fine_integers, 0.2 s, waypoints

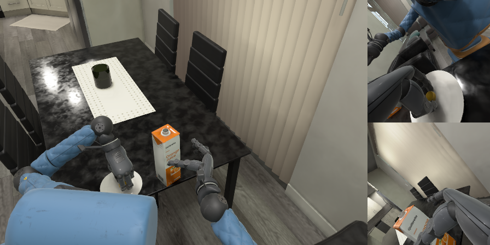R 499 314 934, -36 92 -14, 93 36 -3, 96, tips 17 -12 122, 29 104 124, 6 106 124, -18 106 121. L 304 424 772, 1 0 -100, -21 98 0, 23, tips 16 -24 123, 25 -63 124, 6 -64 125, -14 -43 57. Camera 213 -240 1578, 35 68 -64, 89 -46 -1
49888,31360,93356,-10268,-14617,-8609,9600,1686,-1163,12197,2881,10364,12431,560,10615,12423,-1792,10621,12078,30395,42443,77205,-3271,31192,16,2338,1631,-2365,12322,2498,-6319,12431,560,-6388,12469,-1358,-4306,5651

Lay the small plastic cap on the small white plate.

49890,31325,93384,-10249,-14622,-8637,9550,1670,-1188,12208,2914,10572,12313,560,10679,12391,-1819,10558,12090,30453,42394,77540,-3276,31174,-2,3731,1631,-1565,12322,2598,-7419,12431,560,-7488,12469,-1358,-4206,5951
